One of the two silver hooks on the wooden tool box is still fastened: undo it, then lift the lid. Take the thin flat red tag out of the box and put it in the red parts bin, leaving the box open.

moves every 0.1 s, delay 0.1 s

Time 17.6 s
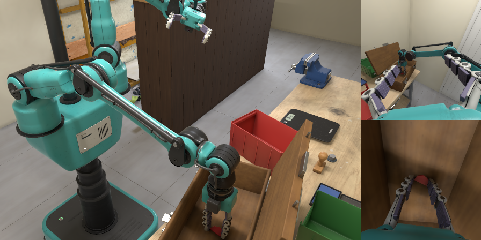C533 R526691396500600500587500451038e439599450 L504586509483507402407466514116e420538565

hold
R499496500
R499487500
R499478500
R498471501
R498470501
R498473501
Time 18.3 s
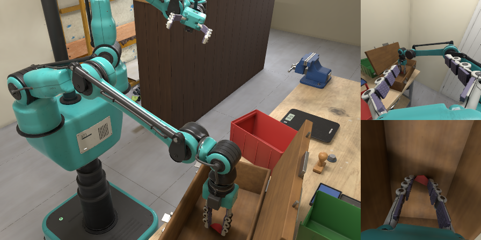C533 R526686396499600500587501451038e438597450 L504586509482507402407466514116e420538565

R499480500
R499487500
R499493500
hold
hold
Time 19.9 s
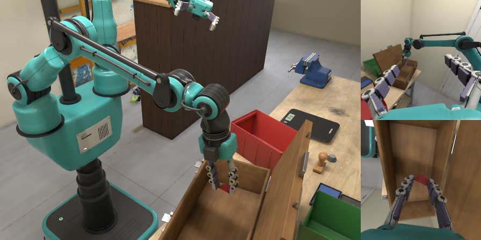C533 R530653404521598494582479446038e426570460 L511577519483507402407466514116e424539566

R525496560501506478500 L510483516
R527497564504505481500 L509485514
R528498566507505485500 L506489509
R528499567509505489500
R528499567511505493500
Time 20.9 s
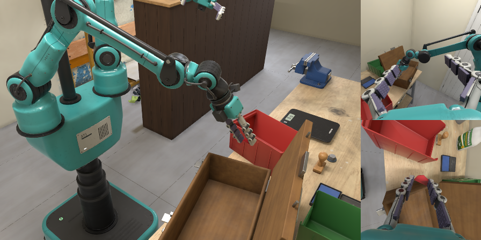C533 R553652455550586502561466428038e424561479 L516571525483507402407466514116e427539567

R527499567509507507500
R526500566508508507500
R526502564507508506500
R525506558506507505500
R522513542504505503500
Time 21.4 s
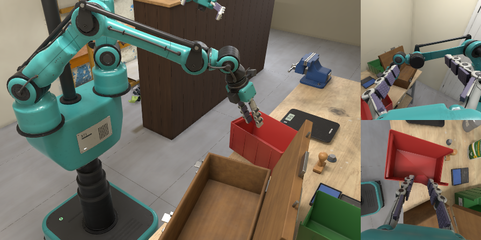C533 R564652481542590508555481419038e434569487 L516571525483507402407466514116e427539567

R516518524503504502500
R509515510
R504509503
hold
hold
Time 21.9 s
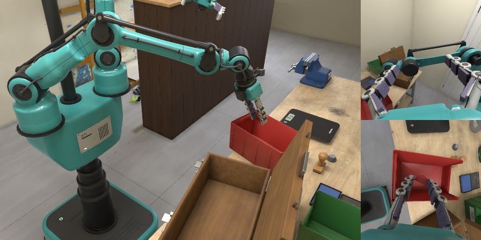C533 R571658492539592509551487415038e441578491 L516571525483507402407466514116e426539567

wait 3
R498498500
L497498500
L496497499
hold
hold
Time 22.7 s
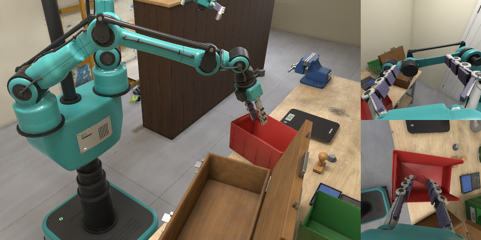C533 R571659492539592509551487415038e441578491 L516571525482507402407466514116e426539567

hold
L498498500
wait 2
R502511500500500501500
R506526501500500503500
R511542502500500504500
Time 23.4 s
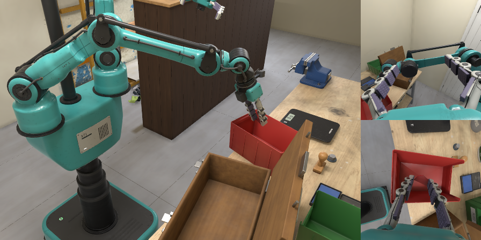C533 R571660492539592509551487415038e441579491 L516570525483507402407466514116e426539567

R514551503500501505500
R516554504
R516551504
R514544504
R511536503
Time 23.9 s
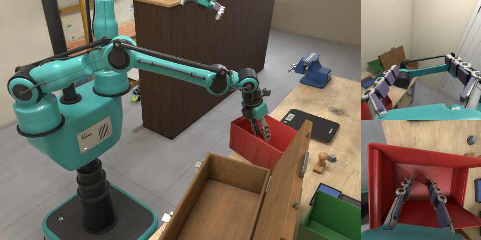C533 R578681494534594509551490415038e450597491 L516571525483507402407466514116e426539567

R508527503
R506520502
R503512501
hold
hold
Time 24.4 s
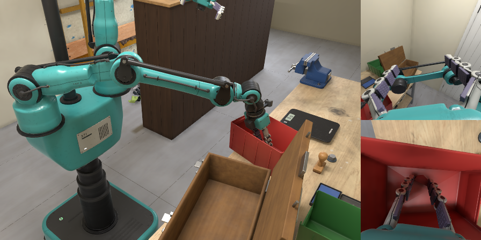C533 R581691495534594509551489415038e454611492 L516571525483507402407466514116e426539567

hold
hold
R498498500500500500516
hold
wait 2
R499498500
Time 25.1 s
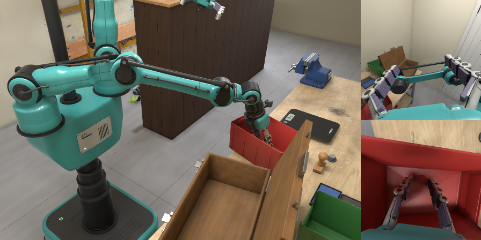C533 R581691495534594509551489415053e454611492 L516571525483507402407466514116e426539567

hold
R497492499
R492482498
R487467497
R482453496
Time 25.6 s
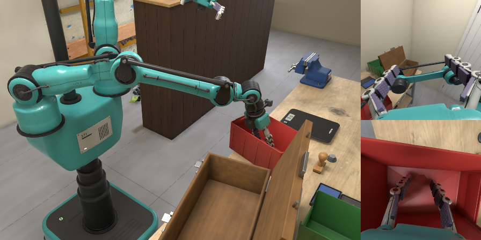C533 R581690495534594509551489415054e454609492 L516571525483507402407465514116e426539567

R478443495
R476438494
R474436494
R471436494
R466440495500499498514
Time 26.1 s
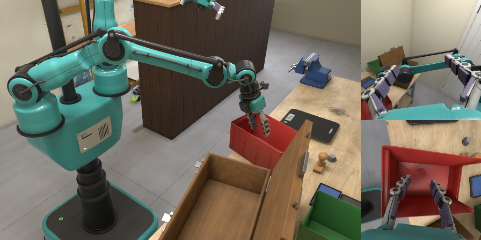C533 R573669493534594509551489415054e446588491 L516571525482507402407466514116e426539567

R459444496500499495500
R452452497500500492536
R444460498500500488500
R440468499500500487527
R440474500500500486500
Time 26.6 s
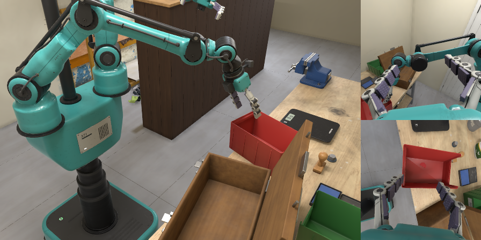C533 R557648491541591509550485415090e428563491 L516571525482507402407466514116e426539567

R447479500500500488515
R458484500500500490500
R471490500500500494500
R484494500
hold
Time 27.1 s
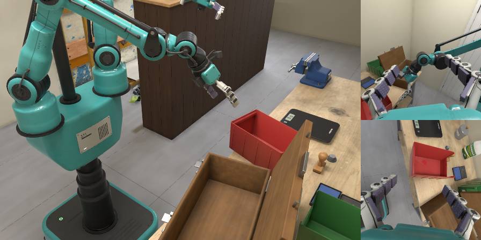C533 R538640491556583509547477415115e406547492 L516571525482507402407466514116e426539567

hold
hold
hold
hold
hold
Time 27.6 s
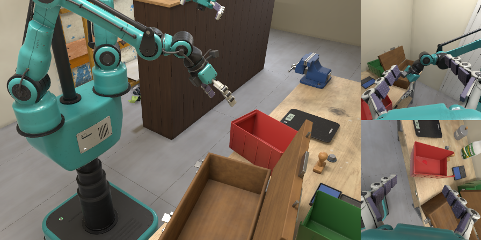C533 R537640491556582509547477415115e404547492 L516571525482507402407466514116e426539567

hold
hold
hold
hold
hold
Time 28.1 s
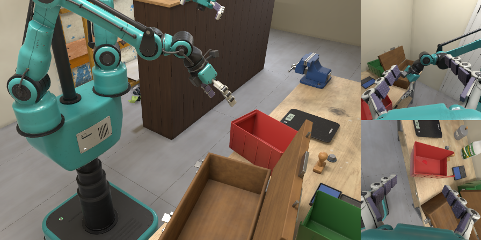C533 R537640491556582509547477415115e404547492 L516571525483507402407466514116e426539567

done
